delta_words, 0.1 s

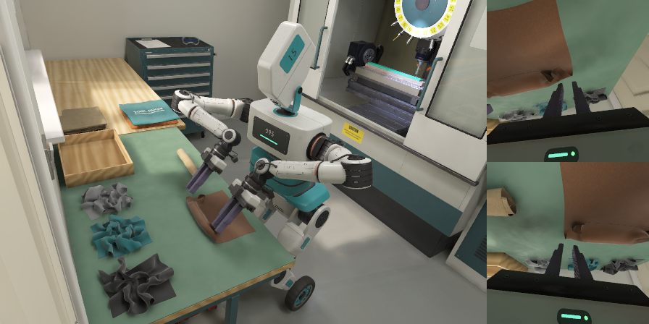R -142 775 1068, -56 76 -33, 42 -9 -90, 23. L -22 776 859, -57 76 -33, 41 -8 -91, 23. Base. Camera 837, 4 51 86, 100 -8 0

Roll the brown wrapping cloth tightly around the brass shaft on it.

R right 1 up 7 near 4 tipnear 2 cw 5 tipright 7 open 1 L left 3 up 8 away 2 tipnear 1 cw 5 tipright 6 open 3 B500500500
